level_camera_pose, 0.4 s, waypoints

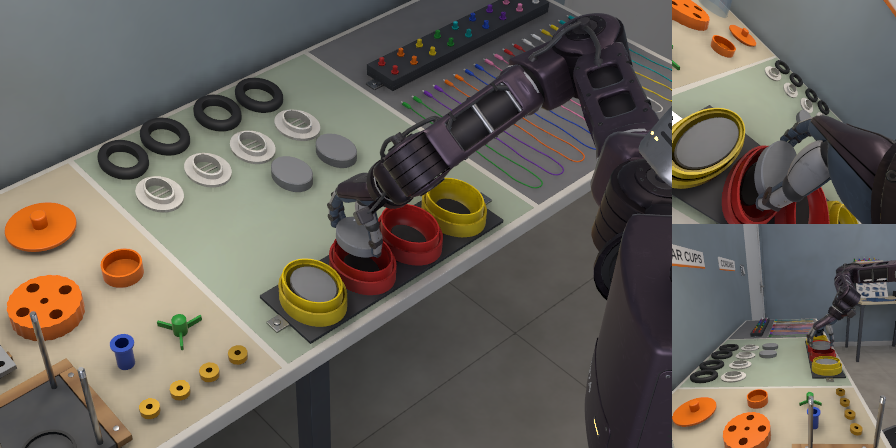R 20 986 1070, 0 100 0, -62 -1 78, 68, tips 13 -1 105, 20 78 105, 5 80 105, -9 34 52, -18 33 47. Base. Camera 1061, -1 67 74, 100 1 0
R505747517500600500438499578068t500500500i500500500m500500500r500500500l500500500 B500500500

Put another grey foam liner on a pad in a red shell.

R506748516500600500438500578054t500503500i500498501m500499500l500500501
